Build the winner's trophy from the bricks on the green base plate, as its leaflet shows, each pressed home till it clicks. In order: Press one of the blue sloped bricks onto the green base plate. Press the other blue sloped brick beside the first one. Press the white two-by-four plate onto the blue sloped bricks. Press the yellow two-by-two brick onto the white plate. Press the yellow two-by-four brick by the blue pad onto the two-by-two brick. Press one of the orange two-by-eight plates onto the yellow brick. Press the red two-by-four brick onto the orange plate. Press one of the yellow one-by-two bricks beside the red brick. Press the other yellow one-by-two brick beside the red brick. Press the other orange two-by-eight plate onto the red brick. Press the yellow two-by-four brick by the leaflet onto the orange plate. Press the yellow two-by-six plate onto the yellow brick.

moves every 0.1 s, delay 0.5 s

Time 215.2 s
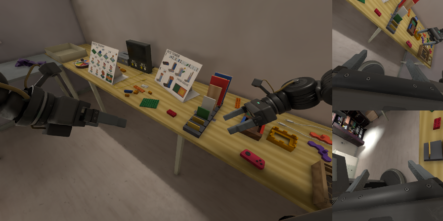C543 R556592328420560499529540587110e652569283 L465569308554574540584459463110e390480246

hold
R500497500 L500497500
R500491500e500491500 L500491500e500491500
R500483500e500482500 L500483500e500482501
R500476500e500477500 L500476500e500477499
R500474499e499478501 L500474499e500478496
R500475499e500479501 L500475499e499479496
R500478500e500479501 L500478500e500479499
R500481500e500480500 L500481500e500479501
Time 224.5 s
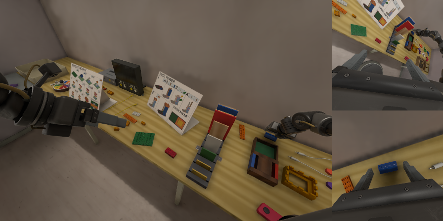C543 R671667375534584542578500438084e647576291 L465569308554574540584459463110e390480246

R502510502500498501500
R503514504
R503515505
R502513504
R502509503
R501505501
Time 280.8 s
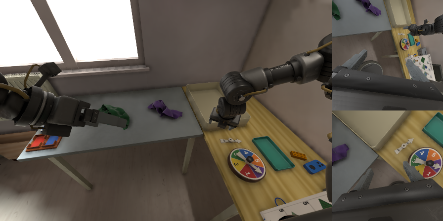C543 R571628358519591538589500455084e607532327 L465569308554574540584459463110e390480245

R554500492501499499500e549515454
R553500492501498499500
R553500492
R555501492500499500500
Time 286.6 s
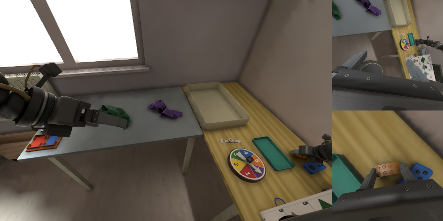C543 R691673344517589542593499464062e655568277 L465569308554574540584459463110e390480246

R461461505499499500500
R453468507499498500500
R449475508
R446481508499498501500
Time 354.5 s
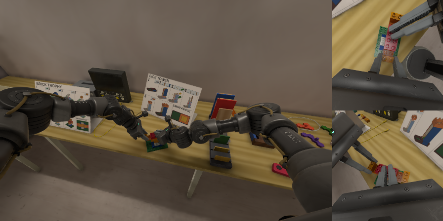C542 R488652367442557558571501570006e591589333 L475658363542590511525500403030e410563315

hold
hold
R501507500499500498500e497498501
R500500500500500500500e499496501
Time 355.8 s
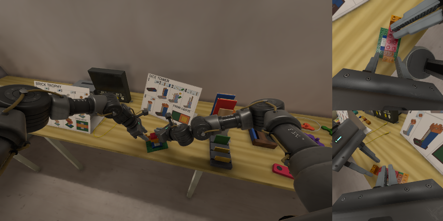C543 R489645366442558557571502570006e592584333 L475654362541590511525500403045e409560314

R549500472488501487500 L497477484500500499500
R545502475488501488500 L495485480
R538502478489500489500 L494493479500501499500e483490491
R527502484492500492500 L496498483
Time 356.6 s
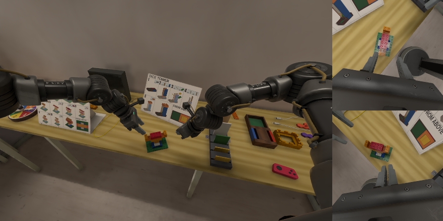C543 R520631349463585538572501569006e603552333 L473632355542590511525500403052e400544309

hold
hold
hold
hold
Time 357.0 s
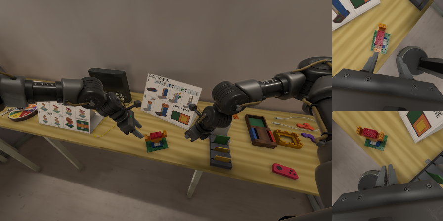C542 R528631344470590531572500569006e606549331 L472631350543590512525501403052e397543307

L501499499
L501499498
hold
hold
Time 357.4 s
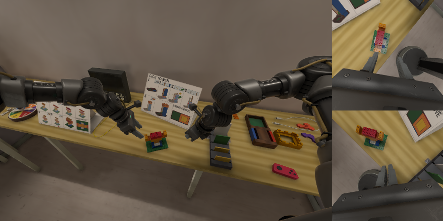C543 R528631344471591530572500569006e606549331 L472631350543590511525500403052e397543307

hold
B500500499
B501500494
B502500488
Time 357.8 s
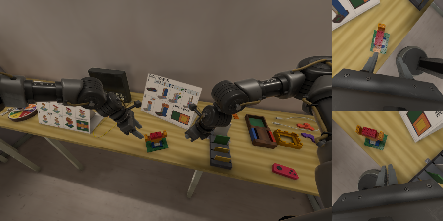C543 R528631344471591530572500569006e606549331 L472631350543590511525500403052e397542307

B503500481
B504500475
B505500469
R501500499 L501500500 B506500463
R501500499 B507500458
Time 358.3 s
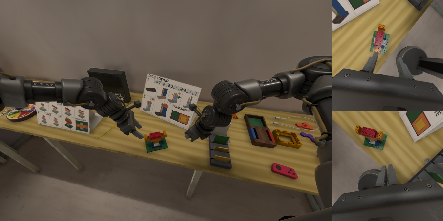C542 R528631344471591530572500569006e606549332 L472631350543590511525500403052e397542307

L501500500 B508500453
B509500448
R501500500 B510499442
B510499438
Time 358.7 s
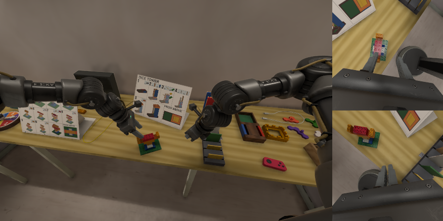C543 R528631344471591530572500569006e604549332 L472631350543590511525500403052e396543305

L501500500 B511499434
B512499431
B513499428
B513499423
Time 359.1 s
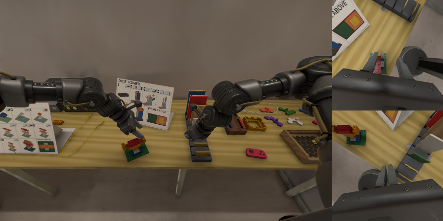C543 R528631344471591530572500569006e604549333 L473631350543590511525500403052e395543305

B513499420
B514499418
L501499499500501500500 B514499417
R501500500 B514499416
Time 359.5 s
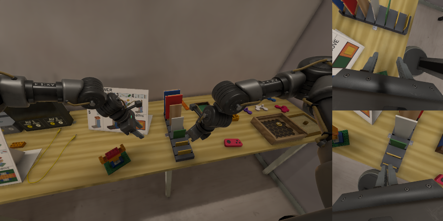C543 R529631344471591530572500569006e603549333 L473631350543590511525500403052e395543304

L500500500 B514499416
B514499415
B514499414
B514499415
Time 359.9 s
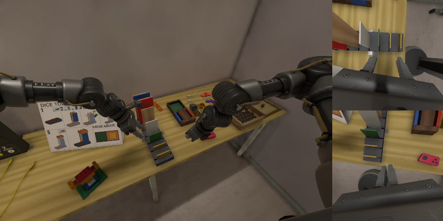C543 R529631344471591530572500569006e603549333 L473631350543590511525500403052e395543303

B514499417
B514499418
B514499419
B513499421
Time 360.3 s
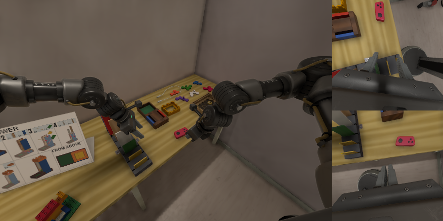C543 R529631344471591530572500569006e603549333 L473631350543590511524500403052e395543303

B513499424
B513499427
B512499431
B510499435
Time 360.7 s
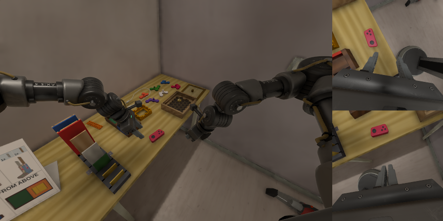C543 R529631344471591530572501569006e603549333 L473631350543590511524500403052e395543303

B510499439
B509499445
R499500499 B509499449
R499500500 B508499455
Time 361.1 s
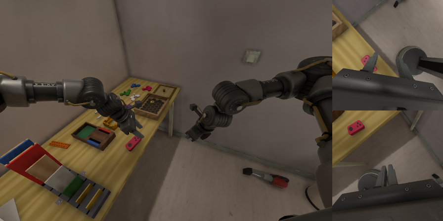C543 R529631344471591530572501569006e604549333 L473631350543590511524500403052e395543304

B507499461
B506499466
L499499499 B505499471
L498499499500499500500 B504499476
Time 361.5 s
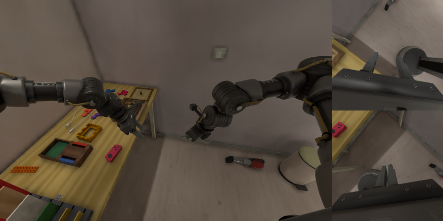C543 R529631344471591530572501569006e604549332 L473631350543590511524500403052e395543305

R499500500 B502499483
R498500500 B501499489
L499500499
hold
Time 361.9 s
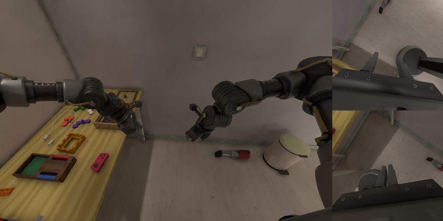C543 R529631344471591530572501569006e605549332 L473631350543590511524500403052e396543306

hold
hold
hold
L490500503500497500500 B500500500
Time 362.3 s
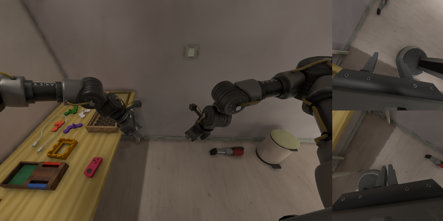C543 R528631344471591530572501569006e606549331 L472631350543590511525500403052e397543307

L479500507500493500500
L468500510500488500500
L462500512500485500500
L459500511500483500500
L458500510500481500500
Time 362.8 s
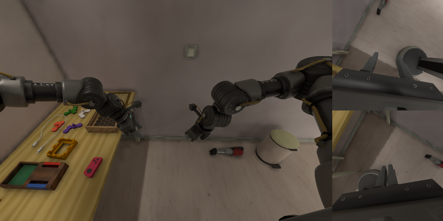C543 R528631344471591530572500569006e606549331 L472631350543590511525500403052e397543307

L459500509500481500500
L461499507500481500500
L461499506500480500500e482497485
L461500505500481501500e483497485
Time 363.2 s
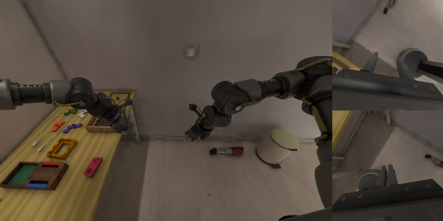C543 R528631344471591530572500569006e606549331 L461631353541590517539500408052e389543303

L461500503500481501500e483500485
L461500502500481500500e482503484
L461500501500481500500e483502484
L460501500500480500500e485501485
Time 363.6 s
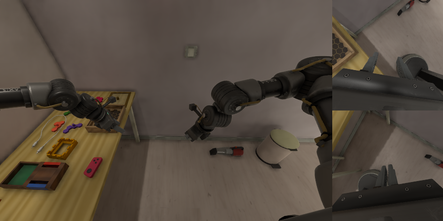C543 R528631344471591530572500569006e606549331 L443631357535590528563500422052e379544297

L460500498500480501500e486500485
L460500497500481501500e486500484
L460500495500481500500e487500484
L459500494500481500500
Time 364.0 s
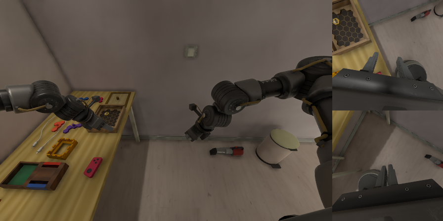C543 R528631344471591530572500569006e606549331 L427631359526590536582500443052e372544290

L458500493501481500500
L458501491500481501500
L459502489500481501500
L458501488500480500500
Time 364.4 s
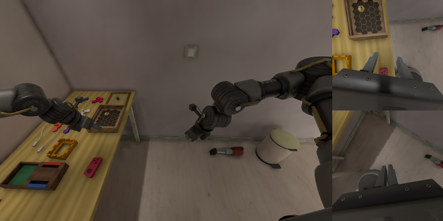C543 R528632344471591530572500569006e606549331 L410632358514590542595500468052e366545284

L459501487500481500500e490500484
L458501485500481500500e491499485
L459501483500481500500
L458502481500481501500
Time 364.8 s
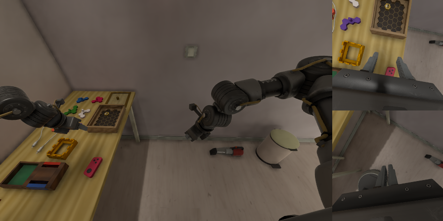C543 R528631344471591530572500569006e606549331 L392632355502590544600500496052e360545277

L459502480500481501500
L459502479500481500500
L459503477500481500500
L460504475500481500500e493501484
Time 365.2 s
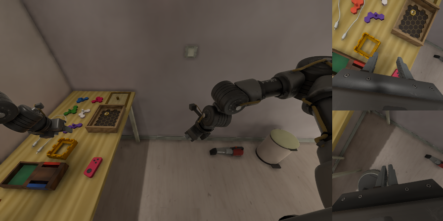C543 R528631344471591530572500569006e606549331 L375632350490590543597500524052e356546269

L461504473500480500500
L462504472500481500500
L462506470499481501500
L464506470499481501500
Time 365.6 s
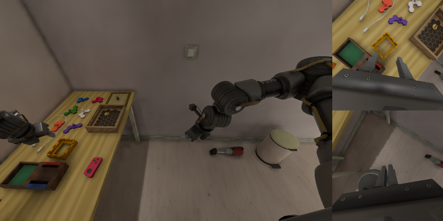C543 R528631344471591530572500569006e606549331 L357633341478589539587500550052e351548262

L464507468500480500500
L466508467500480500500e494513482
L467509466500481500500e495511482
L469511465500481501500
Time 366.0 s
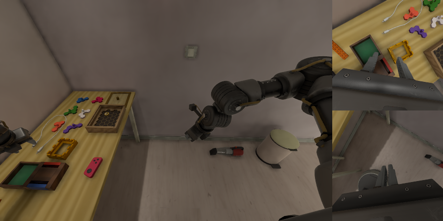C543 R528631344471591530572500569006e606549331 L342635332469589532572499570052e348549254

L471513465500481501500
L472516463500481500500
L474519464500481500500
L476523465500481500500
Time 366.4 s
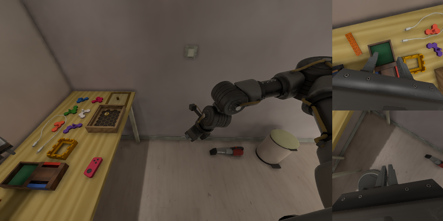C543 R528631344471591530572500569006e606549331 L325638317461590521546500589052e346553247

L480530467500481500500
L482537469499482500500
L488539479500486500500
L494537489500490500500
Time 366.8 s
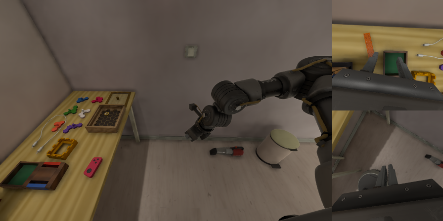C543 R528631344471591530572500569006e606549331 L312643302456589509520500598052e344556240

L498529495
L500520499500498500500
L501510499
hold
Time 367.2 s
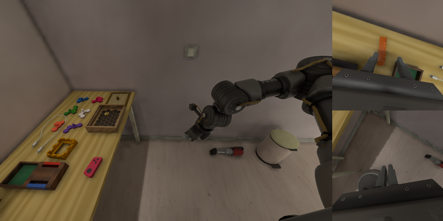C542 R528631344471591530572500569006e606549331 L303656288456590496492500600052e344561240

hold
hold
hold
L497504499
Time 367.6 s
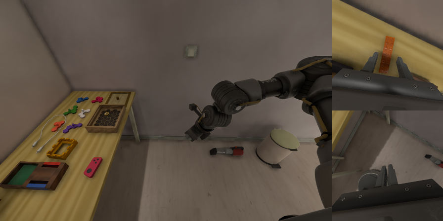C543 R528631344471591530572500569006e606549331 L302669285456590492482500598052e346567245

L494509499500501501500
L493513499
L494515499500500500500
L496513499
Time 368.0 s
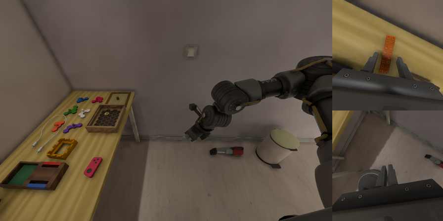C543 R528631344471591530572500569006e606549331 L302670285456590492482500598052e346567245

L498509500
L499505500
hold
L500501500
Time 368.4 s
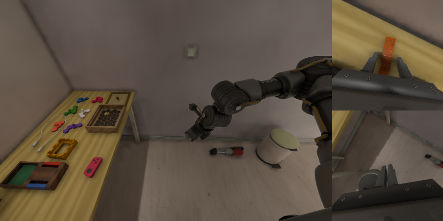C543 R528631344471591530572500569006e606549331 L299674284456589492483500599052e346569247

L500500500500500500460
L500500500500500500460
L500499500500500500460
L501500500500500500462
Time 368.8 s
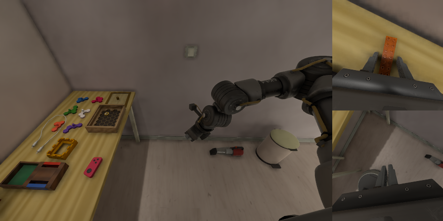C543 R528631344471591530572500569006e606549331 L298677284456589492483500598052e347572249

hold
L500500500
hold
hold
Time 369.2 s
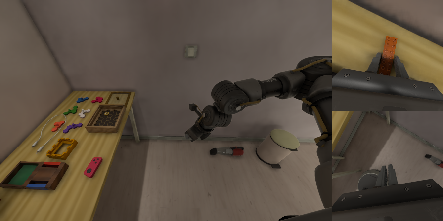C543 R528631344471591530572500569006e606549331 L298678284456589492483500598038e347572249

hold
L500490500
L500478500500501500500
L502466500500503500500
L504458501500505500500
L510453504500507500500
L516451507500510500500
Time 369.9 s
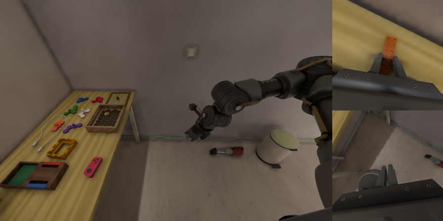C543 R528631344471591530572500569006e606549331 L298678284456589492483500598030e347572249

L525455512500512499500
L532461514499513499500
L539467517499515500500
L544472519499515500500
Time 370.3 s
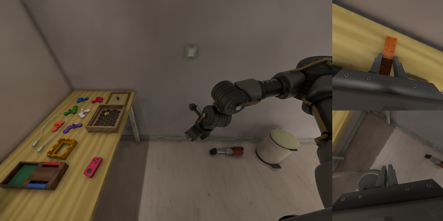C543 R528631344471591530572500569006e606549331 L299665285456589494487500599030e345565242

L548478521500515499500e502490506
L549484522500515499500
L550488521499515499500
L551491522499516499500e504489522
